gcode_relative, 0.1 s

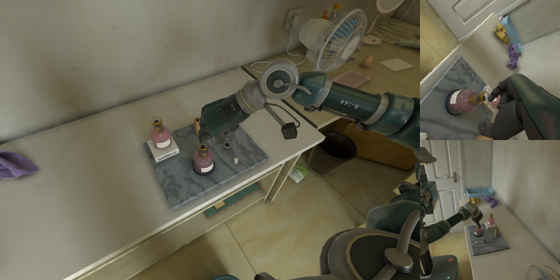R 435 -171 139, 37 7 -93, -7 100 5, 25, tips 15 19 124, 15 74 126, 6 44 74, -10 40 66, -22 39 59. Camera 122 -34 541, 59 -24 -77, -38 -92 0

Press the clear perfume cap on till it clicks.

G91 G1 X0.0 Y-0.2 Z-4.6 A0.0 B0.0 C0.0 S24.9
